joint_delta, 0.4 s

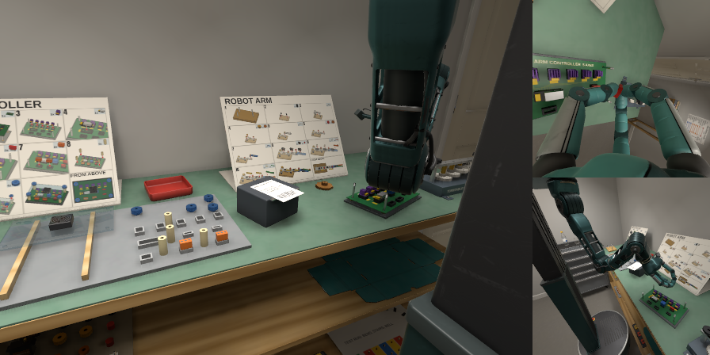R joints 59 19 110 30 -114 39, 389 -394 156, 46 -58 -67, -21 -80 56, 0, tips 0 -13 151, 6 4 150, -5 3 150. Torso joints 740. Base. Camera -167 290 365, 83 -43 -36, -45 -89 3

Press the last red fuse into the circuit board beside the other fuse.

R552573376667500949529t500527482i471483473m530483472 B500500500
